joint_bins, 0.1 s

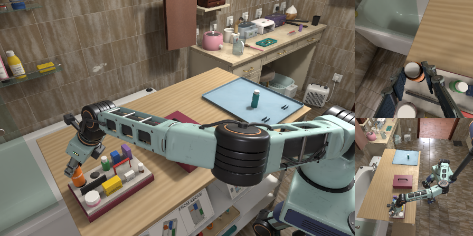R joints -66 73 -75 74 -98 -50 -23, 700 345 127, 53 13 -84, 23 -97 -1, 37. Torso joints 381. Base. Camera 126 610 706, 44 -67 -60, -85 -53 -3

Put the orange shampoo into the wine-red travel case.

128 128 129 129 129 129 127 50 128 128 128 128
